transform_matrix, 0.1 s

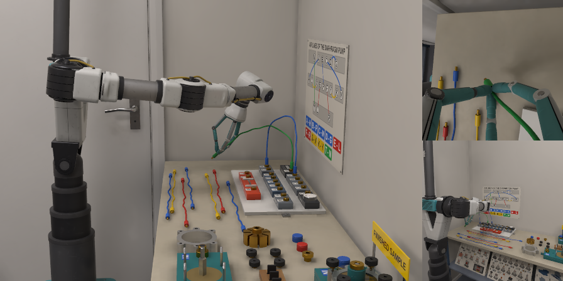R 552 180 81, -36 18 -91, 82 -41 -40, 2, tips 0 -8 198, 8 1 201, -6 1 201. Base. Camera 351 -1933 583, 8 97 -21, 100 -8 0
matrix: 0.448 0.817 -0.363 0.552 0.894 -0.411 0.177 0.180 -0.004 -0.404 -0.915 0.081; gripper: 0.002; thumb: 0.000 -0.008 0.198; index: 0.008 0.001 0.201; middle: -0.006 0.001 0.201
base: 0.000 0.000 0.000

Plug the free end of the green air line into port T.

matrix: 0.447 0.890 -0.088 0.575 0.894 -0.447 0.023 0.123 -0.019 -0.088 -0.996 0.106; gripper: 0.000; thumb: 0.000 -0.005 0.197; index: -0.006 -0.003 0.195; middle: 0.006 -0.004 0.196
